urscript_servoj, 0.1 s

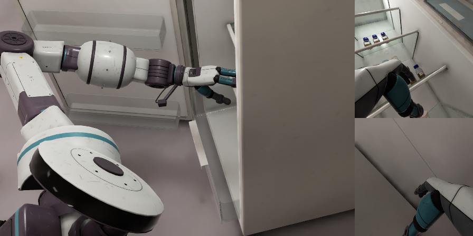R joints 59 19 -6 97 78 -48 21, 855 -106 443, 7 95 -30, 100 -6 6, 119, tips 21 -14 152, 30 130 154, 6 130 155. L joints -30 68 51 118 -139 -24 -152, 644 504 551, 73 -31 -61, -56 24 -79, 76, tips 21 -10 153, 30 -106 155, 6 -106 155. Torso joints 27. Camera 396 -471 1829, 3 59 -81, 97 -21 -11
servoj([1.0330, 0.3376, -0.1045, 1.6970, 1.3638, -0.8369, 0.3682]) # right
rq_move(0) # right
set_thumb([0.021, -0.014, 0.152]) # right
set_index([0.030, 0.130, 0.154]) # right
set_middle([0.006, 0.130, 0.155]) # right
servoj([-0.5313, 1.1820, 0.8910, 2.0655, -2.4182, -0.4184, -2.6593]) # left
rq_move(92) # left
set_thumb([0.021, -0.010, 0.153]) # left
set_index([0.030, -0.106, 0.155]) # left
set_middle([0.006, -0.106, 0.155]) # left
set_torso([0.027])

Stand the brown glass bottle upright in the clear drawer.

servoj([1.0335, 0.3385, -0.1050, 1.6990, 1.3605, -0.8375, 0.3724]) # right
servoj([-0.4396, 1.1523, 0.9645, 2.1476, -2.3875, -0.1133, -2.7160]) # left
rq_move(91) # left
set_torso([0.025])
